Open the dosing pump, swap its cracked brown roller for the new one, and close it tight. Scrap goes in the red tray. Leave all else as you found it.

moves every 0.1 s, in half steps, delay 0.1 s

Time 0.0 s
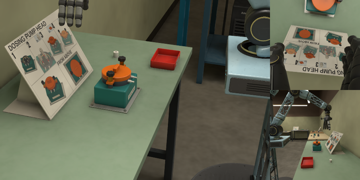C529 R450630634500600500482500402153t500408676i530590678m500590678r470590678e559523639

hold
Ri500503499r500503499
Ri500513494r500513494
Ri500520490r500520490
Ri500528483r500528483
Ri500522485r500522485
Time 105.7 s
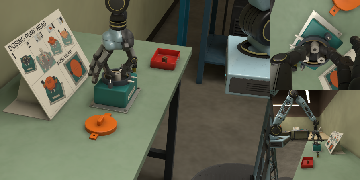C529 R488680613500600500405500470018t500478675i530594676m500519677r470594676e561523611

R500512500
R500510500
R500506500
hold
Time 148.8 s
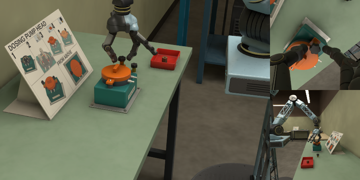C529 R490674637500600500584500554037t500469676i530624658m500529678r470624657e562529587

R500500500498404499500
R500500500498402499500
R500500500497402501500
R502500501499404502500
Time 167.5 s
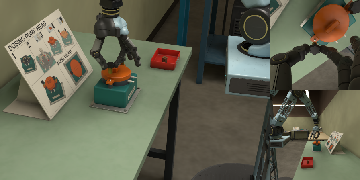C529 R482667604500600499589501546023t500475676i530595677m500521678r470594676e554533668

R500510500
R501510498
R500510500
R500510500
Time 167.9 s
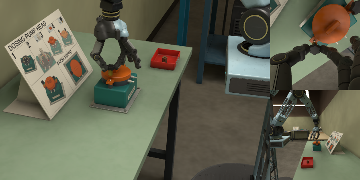C529 R482669604500600499589500546023t500475676i530595677m500521678r470594676e553534668

R500510500
R500510500
R499510502
R499510502
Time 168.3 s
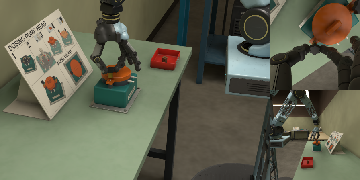C529 R482671604500600499589500546023t500475676i530595677m500521678r470594676e552535668

R500510500
R501510498
R500508500
R500504500
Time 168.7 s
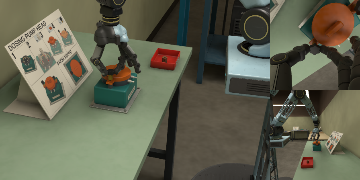C529 R482674604500600499589500546023t500475676i530595677m500521678r470594676e550536668

hold
hold
R500502500500540500500
R500502500502582501500
R501502498503598499500
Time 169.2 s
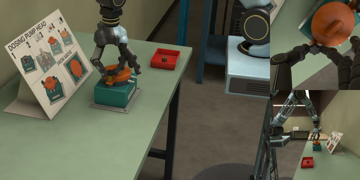C529 R482674604500600499596501527023t500475676i530595677m500521678r470594676e552533663

R500502500500600500500
R500502500500598500500
R500500500500598500500t500508497m500488496
R498502499500598500500t500509497m500487495
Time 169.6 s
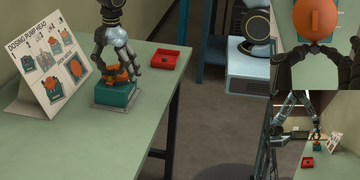C529 R482674604500600500588500453023t500475676i530595677m500521678r470594676e554528652

R498502499500596500500
R498500499501594498500t500509497m500485495
R498500499501592498500t500510497m500483495
R497500501500592500500m500483494
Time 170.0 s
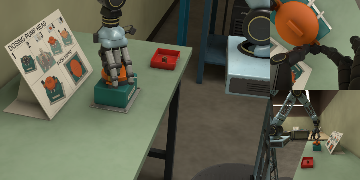C529 R482674604500600500534500406022t500476675i530595677m500521677r470594676e556526643

R497500501502594501500
R497502501502594501500m500484494
R497502501500592500500
R499500502500592500500t500509497m500485495
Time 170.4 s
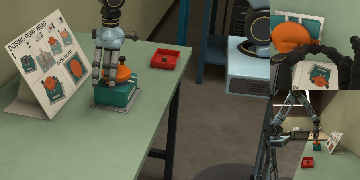C529 R481674604500600500464500407022t500476675i530595677m500521677r470594676e558524635

R497500501500594500500m500486495
R499502504502594501500
R499500504502592501500
R499500504500592500500
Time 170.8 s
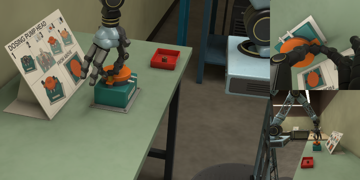C529 R481674604499600500412499453022t500476675i530595677m500521677r470594676e559523627

R499502504500594500500
R499500504501594498500
R499500504501592498500
R501502504500592500500
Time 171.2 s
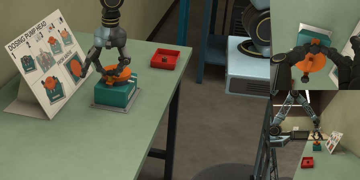C529 R481674604500600500403500523022t500475676i530595677m500521677r470594676e560522621

R501500503502594501500
R501500503502594501500t500511496m500485495
R501500503500592500500
R501500503500592500500t500510497m500487496
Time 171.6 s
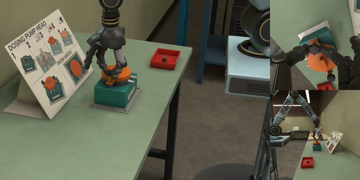C529 R481674604499600500442500581022t500475676i530595677m500520677r470594676e561522615

R501500503501564498500t500505499m500494498
R501500503500526500500t500501500m500501500
R501502503500504500500t500499500
Rm500501500
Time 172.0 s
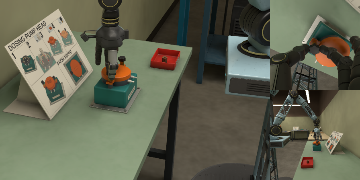C529 R481674604500600499477501597024t500474676i530595677m500521678r470594676e562522612

Rt500500499m500501500
Rt500499500m500502500
Rt500496500i500505497m500506500r500506497
R500500500t500495500i500517491r500516491
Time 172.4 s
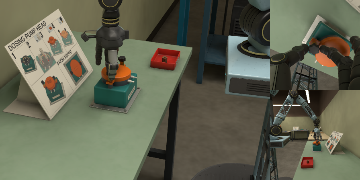C529 R481674604500600499476500597028t500472676i530595677m500523678r470594676e562522612

Rt500495500i500519489m500505500r500520489
R500498500500496500500t500499500i500518488r500520488
R501498498500464500500i500513490r500515489
R499496497500426500500i500511492r500509492
